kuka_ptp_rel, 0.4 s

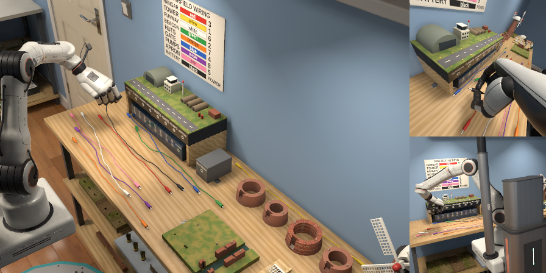R joints -48 23 90 -67 90 115, 578 372 113, 31 10 -94, 31 -95 0, 0, tips 24 51 154, 27 77 157, 9 64 89, -14 61 80, -31 59 72. Torso joints 408. Base. Camera -134 -1266 1181, 48 65 -59, 80 -60 0

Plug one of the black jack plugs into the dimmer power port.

PTP_REL {A1 0.18, A2 4.16, A3 -9.05, A4 -3.39, A5 15.41, A6 1.28}
